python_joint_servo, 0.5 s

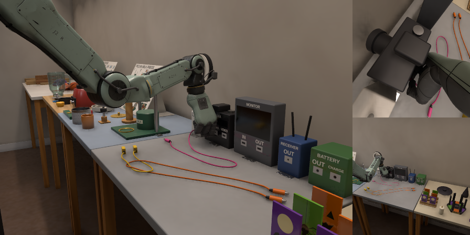R joints -53 37 68 -7 -100 109, 481 531 38, -21 51 -84, 52 -67 -53, 0, tips 20 45 128, 25 67 131, 8 54 76, -14 52 67. Torso joints 629. Base. Camera 581 -569 346, -17 96 -22, 98 18 -2
arm.servo_j([-0.922, 0.642, 1.188, -0.117, -1.744, 1.894])
arm.gripper.move(0.000)
arm.move_thumb(0.020, 0.045, 0.128)
arm.move_index(0.025, 0.067, 0.131)
arm.move_middle(0.008, 0.054, 0.076)
arm.move_ring(-0.014, 0.052, 0.067)
torso.move(0.629)
base.move(0.000, 0.000, 0.000)

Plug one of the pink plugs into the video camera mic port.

arm.servo_j([-0.921, 0.676, 1.132, -0.117, -1.714, 1.892])
arm.move_thumb(0.026, 0.069, 0.112)
arm.move_index(0.031, 0.043, 0.113)
